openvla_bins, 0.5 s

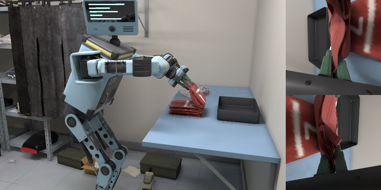R 283 -48 1647, 78 60 17, 62 -77 -16, 8. L 317 -76 1758, 64 71 -27, -51 67 54, 9. Base. Camera 1361, 0 -97 -25

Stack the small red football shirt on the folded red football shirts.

110 143 138 128 131 114 13 110 142 137 120 131 117 13 128 128 128
